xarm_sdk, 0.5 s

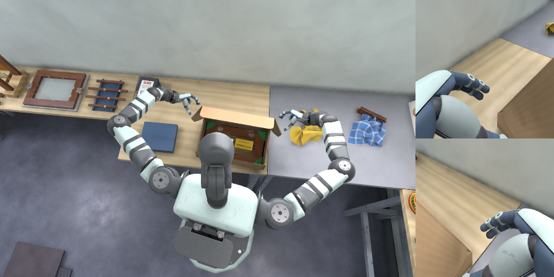R 565 -198 209, -40 53 -75, 89 40 -19, 66, tips 13 0 105, 20 78 105, 6 78 105, -8 33 56. L 524 271 206, -29 -59 -75, -95 24 18, 66, tips 13 0 105, 20 -78 105, 6 -79 105, -8 -33 56. Base. Camera -83 -48 1397, 36 15 -92, 29 -95 -4
right.set_servo_cartesian([565.3, -197.8, 209.4, -165.8, -39.1, 105.2])
right.set_gripper_position(699)
right.move_thumb(12.9, -0.4, 104.6)
right.move_index(20.2, 78.5, 104.9)
right.move_middle(5.6, 78.5, 105.0)
right.move_ring(-7.9, 33.4, 55.5)
left.set_servo_cartesian([524.3, 270.5, 206.4, 166.5, -39.4, -95.2])
left.set_gripper_position(695)
left.move_thumb(12.9, -0.1, 104.8)
left.move_index(20.4, -78.3, 105.4)
left.move_middle(5.5, -78.8, 105.4)
left.move_ring(-8.3, -33.5, 55.7)
base.move(0.0, 0.0, 0.0)

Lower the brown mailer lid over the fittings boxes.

right.set_servo_cartesian([543.0, -195.5, 201.5, -178.4, -36.7, 112.5])
right.set_gripper_position(701)
right.move_thumb(13.4, 0.1, 104.7)
right.move_index(20.2, 78.7, 104.9)
right.move_middle(5.5, 78.7, 105.0)
right.move_ring(-7.9, 33.4, 55.4)
left.set_servo_cartesian([503.5, 249.1, 201.0, 178.7, -36.9, -102.8])
left.set_gripper_position(698)
left.move_thumb(13.3, -0.3, 104.9)
left.move_index(20.4, -78.5, 105.4)
left.move_middle(5.5, -79.0, 105.5)
left.move_ring(-8.4, -33.6, 55.3)
base.move(0.0, 0.1, 0.0)
